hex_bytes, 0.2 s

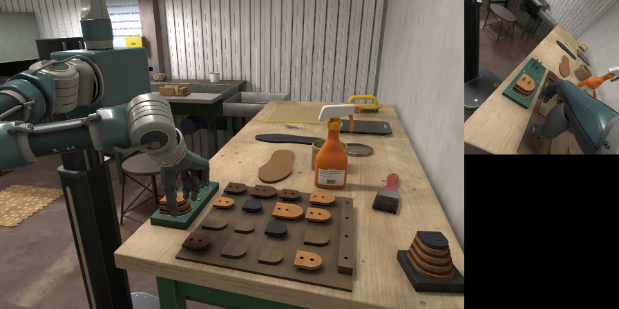R -111 334 625, 0 100 0, 32 0 95, 55, tips 15 12 124, 24 81 125, 6 81 126, -10 40 66, -21 39 60. Camera 1314, -1 35 94, 100 3 0

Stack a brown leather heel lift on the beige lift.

7056F88CD80480480D6F3800800800800800800800800800800800800800800800
